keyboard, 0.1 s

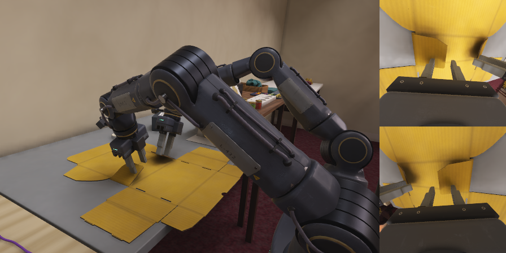R -76 350 866, -19 93 -32, 47 37 80, 40. L -144 349 754, 19 93 32, 47 -37 80, 41. Base. Camera 396, 1 28 96, 100 -5 0

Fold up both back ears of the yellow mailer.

R> a1 f4 x1 L> f3 w1 x1
